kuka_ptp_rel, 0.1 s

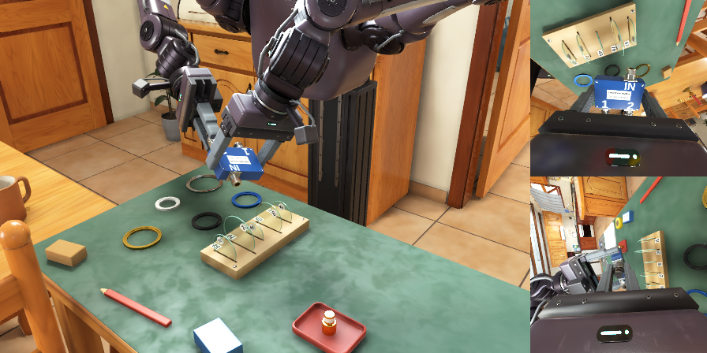R joints 128 14 -136 106 10 -7 -155, 533 157 180, 39 82 -43, -5 -44 -90, 19. L joints -43 125 44 102 -47 38 35, 532 212 152, 15 -51 -85, 91 -26 31, 80. Torso joints 623. Camera 1025 718 486, -66 -60 -46, -66 75 -3

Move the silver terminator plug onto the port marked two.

R: PTP_REL {A1 -2.55, A2 1.78, A3 3.09, A4 -0.11, A5 -2.75, A6 0.22, A7 9.99}
R: GRIP(0.1)
L: PTP_REL {A1 -0.03, A2 -0.06, A3 -0.04, A4 0.02, A5 0.03, A6 -0.04, A7 -0.06}
L: GRIP(69.7)
